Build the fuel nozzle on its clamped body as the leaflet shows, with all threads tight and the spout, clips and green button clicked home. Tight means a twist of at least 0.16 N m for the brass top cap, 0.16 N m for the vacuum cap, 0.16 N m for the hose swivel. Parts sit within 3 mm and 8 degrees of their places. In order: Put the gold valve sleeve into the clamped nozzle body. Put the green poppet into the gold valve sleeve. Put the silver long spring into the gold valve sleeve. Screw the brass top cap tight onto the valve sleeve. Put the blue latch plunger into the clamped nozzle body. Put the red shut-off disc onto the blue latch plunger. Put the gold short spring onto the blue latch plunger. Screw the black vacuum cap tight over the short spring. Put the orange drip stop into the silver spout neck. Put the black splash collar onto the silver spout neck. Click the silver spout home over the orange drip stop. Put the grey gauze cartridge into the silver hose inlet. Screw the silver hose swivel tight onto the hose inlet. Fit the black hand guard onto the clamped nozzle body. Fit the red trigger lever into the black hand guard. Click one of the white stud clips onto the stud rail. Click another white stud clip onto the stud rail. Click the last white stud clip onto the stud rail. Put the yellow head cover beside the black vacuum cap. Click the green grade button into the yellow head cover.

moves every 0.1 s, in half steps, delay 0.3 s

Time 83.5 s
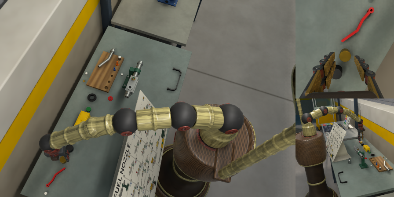C563 R412870340501600501401501488052e502745348

hold
hold
hold
hold
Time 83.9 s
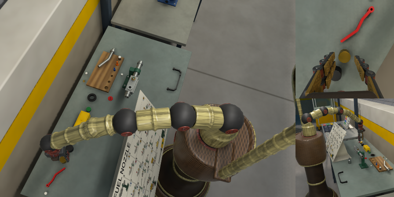C563 R412871340500600500401500488052e502745348

R506494505
hold
hold
hold
hold
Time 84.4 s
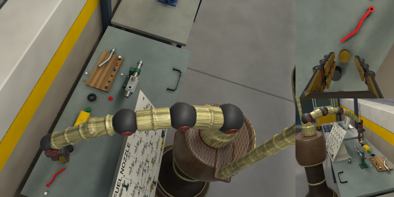C563 R412871341500600500401500489052e502744349

hold
R505502504
R505510504
R505520504
R504526502
R502528503
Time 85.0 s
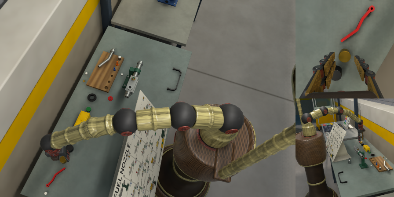C563 R413872341500600500401500489052e502746349

R504526502
R504516502
R506508501498500501480
R504502502
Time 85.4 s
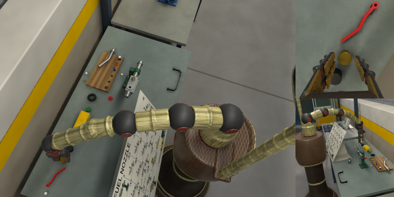C563 R413878341500600500401500489052e502752349

hold
hold
hold
hold
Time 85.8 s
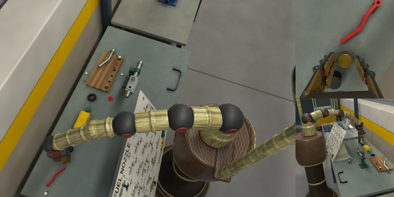C563 R413881341500600500401500489051e502754349

hold
hold
R506494501
R506486501
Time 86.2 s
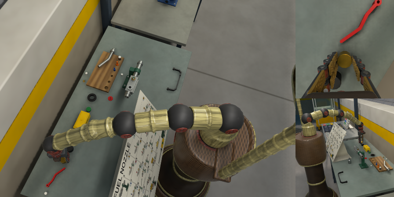C563 R413881341500600500401500489037e502754349

R508472504
R519448518500496500500
R533428535500494500500
R554414557500492500500
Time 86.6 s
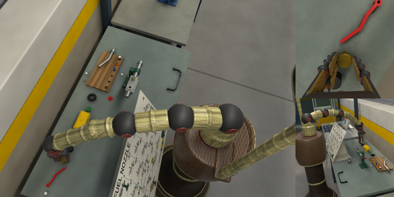C563 R413880341500600500401500489037e502751349

R568410571500492500500
R575408581502490499500
R577410582500490497500
R575410581500490497500
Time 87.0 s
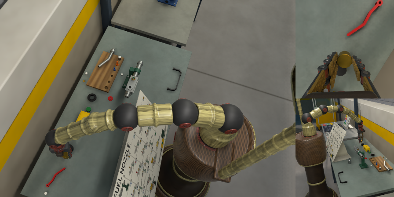C563 R418869347499600500401499485037e504734352

R577412582500490497500
R579420585500488497500
R581430591500488497500
R586448598500488497500
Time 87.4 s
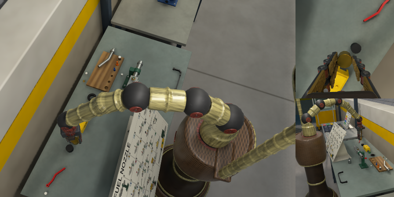C563 R435849366498600500403498478037e515704364

R587462605502488499500
R591474607500488497500
R589474608502486499500
R592476608502486499500
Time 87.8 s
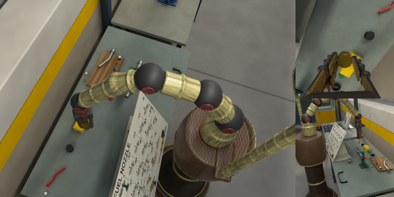C563 R450837384499600500405499470037e525690374

R592476608502486499500
R592476608500488497500
R592474608500488497500
R591472607502488499500
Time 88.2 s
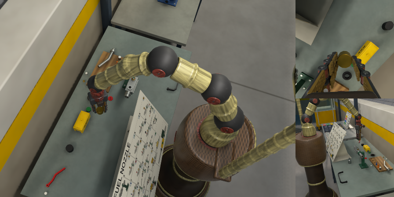C563 R468833406499600500408499461037e536682386

R589468605502490499500
R591468604502490499500
R590466602502490499500
R590468600502490499500
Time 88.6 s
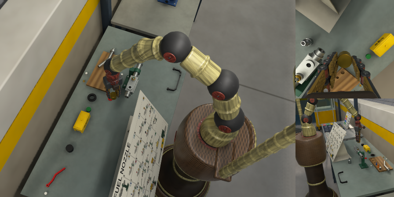C563 R485828428499600499412499453037e547676397

R582472593502492499500
R565488574502494499500
R541504549502496499500
R520516522
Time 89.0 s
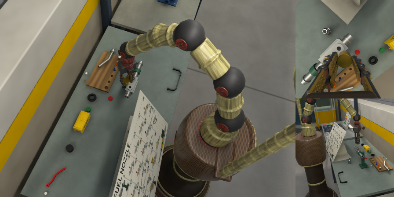C563 R503822448499600499415499447037e558673406

R506514508
R502508499
hold
hold
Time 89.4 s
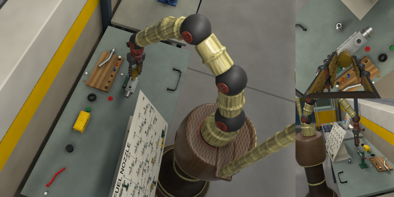C563 R510824457499600499416499445037e559674410

hold
hold
hold
R500496497
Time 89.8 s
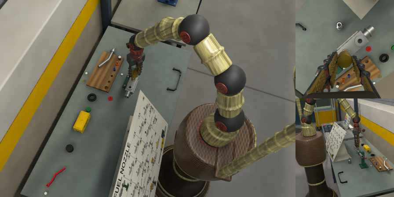C563 R510825457499600500416499445037e559675410

R498496494
hold
R501496494
R502496496
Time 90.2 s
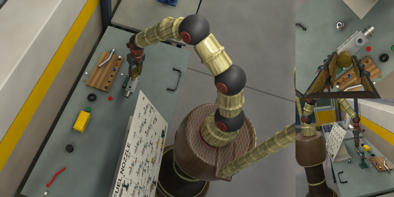C563 R510825458500600500416499446037e559675410

hold
hold
R499508498498498497500
R497520500495498494500
R496528501492500493500
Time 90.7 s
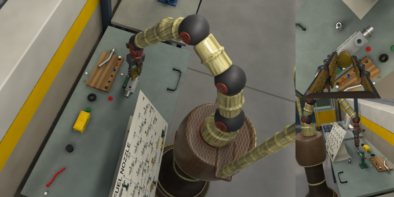C563 R510825457499600500416499446037e559675410

R494526505489500493500
R498520504491500495500
R501512502493500498500
R503506498497500500500
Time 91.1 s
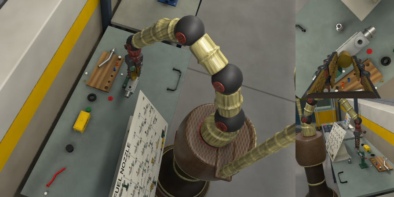C563 R508830458504600494417501445037e555681414

R504504495
R504502492
R504500492
R504498492508500504500
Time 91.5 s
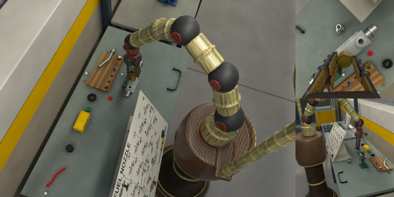C563 R508833458506599491417500445037e553684416

R505500494515500509500
R505500494515500509500
R502498496509500505500
hold
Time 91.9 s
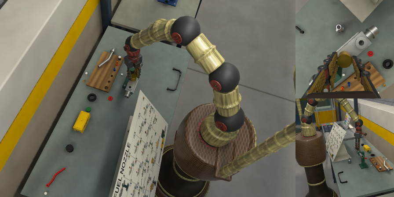C563 R509834457503600496417500445037e554682414

hold
R500500497500546500490
R500500497500594500500
R500500497500620500500
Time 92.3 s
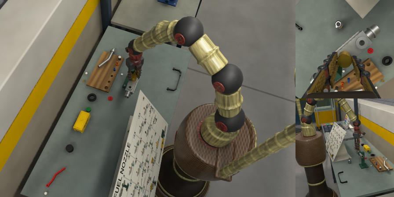C563 R509834457500600500417500445037e555681413

R500500497500622500500
R500500497500622500500
R500500497500622500500
R499500496500622500500
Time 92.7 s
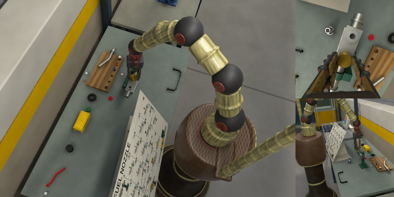C563 R509834457500600500401500513037e555681413

R499500496500622500500
R498500497500622500500
R498500497500622500500
R498500497500622500500
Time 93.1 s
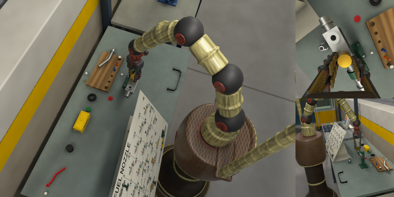C563 R510834457500600500444500583037e555681413

R498500497500622500500
R499500498500622500500
R499500498500622500500
R499500498500622500500
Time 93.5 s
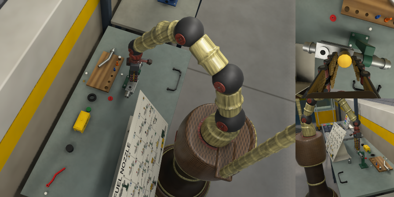C563 R510834457501600500524500597037e555681413

R497500500500622500500
R497500500500622500500
R497500500501622502500
R499500498503622500500
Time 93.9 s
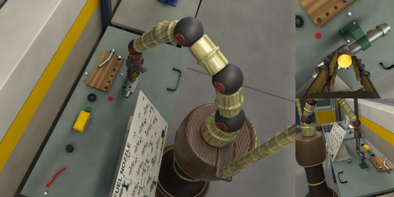C563 R510834457501600500588500547037e555681413

R499500498502622499500
R500500500502622499500
R500500500500622500500
R500500500500622500500
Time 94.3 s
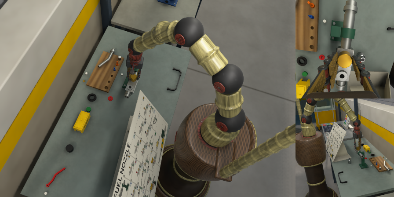C563 R509834457501600500594499466037e555681413

R500500500502622499500
R500500500502622499500
R500500500500622500500
R502500499500622500500
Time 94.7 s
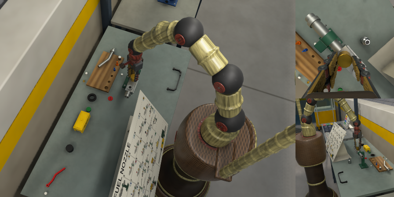C563 R509834457500600500547500412037e555681413

R502500499502614499500
R502500499500574500500
R500500497500532500500
hold
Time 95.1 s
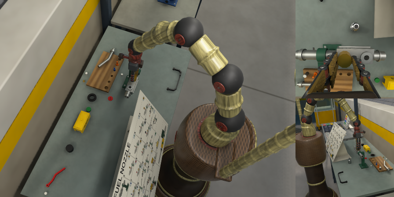C563 R509834457500600500457500409037e555681413

hold
R500500497500500500511
hold
hold
hold
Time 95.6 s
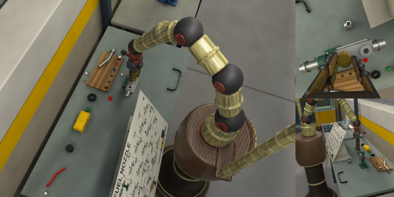C563 R509834457500600500445500416037e555681413

hold
hold
hold
hold
R503496498500492500500
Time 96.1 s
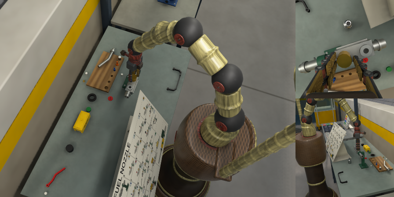C563 R509835457500600499445500416048e555682413

R502496499500454500500
R502496499500410500500
R502496499500386500500
R502496496500380500500
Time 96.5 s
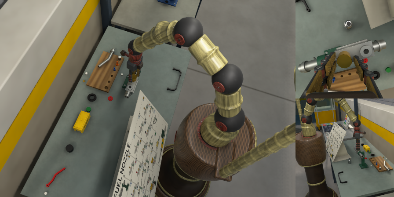C563 R509835457500600499455500411048e555681413

R502496496500380500500
R502496496500378500500
R502496499498378501500
R502496499498380501500
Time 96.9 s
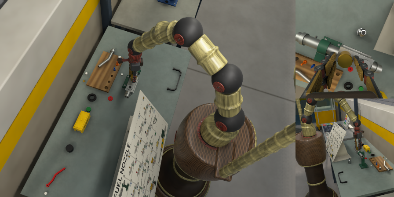C563 R509835457501600500534499406048e555681413

R502496499500380500500
R502498496501380502500
R502496496500380500500
R503496498500380500500
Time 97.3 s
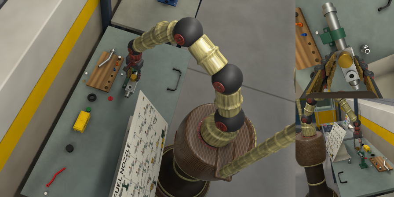C563 R509835457501600499589499454048e555681413

R500496500500378500500
R502498499498378501500
R502496499498380501500
R503496498500380500500
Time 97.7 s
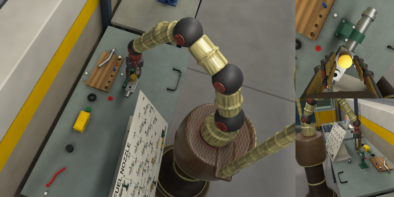C563 R509835457501600500589499545048e555681413

R502496496500380500500
R502496496500378500500
R500496497500380500500
R500496497501380502500
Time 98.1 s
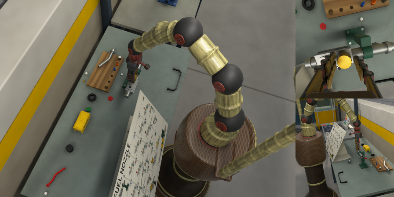C563 R509835457501600500526500597048e555681413

R500496497500380500500
R503496498500378500500
R502496499500378500500
R503498498498380501500
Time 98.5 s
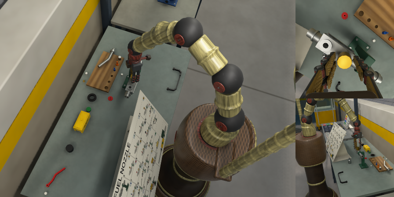C563 R509835457501600500446500584048e555681413

R500496497498380501500
R502496496500380500500
R500496497501378502500
R502496496500386500479
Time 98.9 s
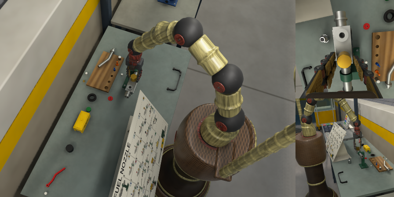C563 R509835457501600499401501515048e555682413

R502496499500426500500
R502496499500470500500
hold
hold
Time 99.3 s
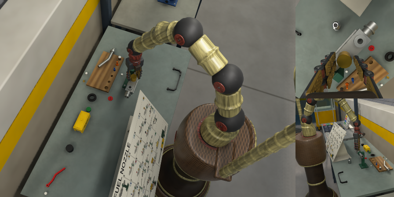C563 R509834457501600500416501445048e555681413

hold
hold
hold
hold
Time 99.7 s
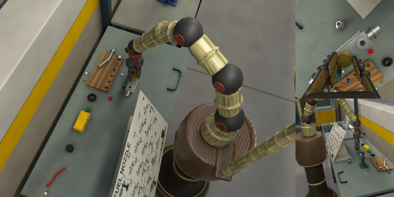C563 R509835457501600500418500443038e555682413

hold
hold
hold
R502496496500546500500
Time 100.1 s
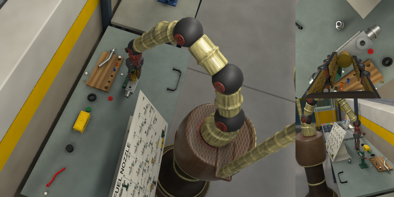C563 R509835457501600500418500443037e555682413

R502496496500594500500
R502496496500620500500
R502496496502622499500
R499496496502622499500
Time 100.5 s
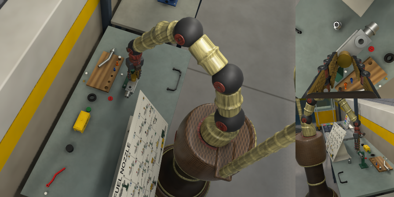C563 R509835457500600500405500470037e555681413

R499496496500622500500
R499496496500622500500
R499496496500622500500
R498496497500622500500
